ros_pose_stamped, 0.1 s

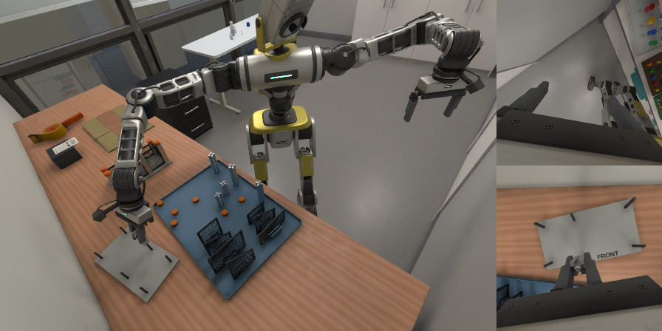R 549 -505 923, 29 -18 -94, -52 -85 0, 19. L 300 431 1069, 0 0 -100, 0 -100 0, 110. Base. Camera 923 -84 1551, -71 -8 -70, 2 99 -13
right_pose: {position: {x: 0.5493, y: -0.5050, z: 0.9231}, orientation: {x: 0.948, y: -0.267, z: 0.168, w: 0.049}}
right_gripper: {position: 0.0195}
left_pose: {position: {x: 0.3004, y: 0.4307, z: 1.0689}, orientation: {x: -1.000, y: -0.001, z: 0.000, w: 0.000}}
left_gripper: {position: 0.1100}
base: {forward: 0.0000, left: 0.0000, turn_left: 0.000}

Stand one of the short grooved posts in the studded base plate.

right_pose: {position: {x: 0.5493, y: -0.5050, z: 0.9191}, orientation: {x: 0.948, y: -0.267, z: 0.168, w: 0.049}}
right_gripper: {position: 0.0005}
base: {forward: -0.0001, left: 0.0000, turn_left: 0.000}
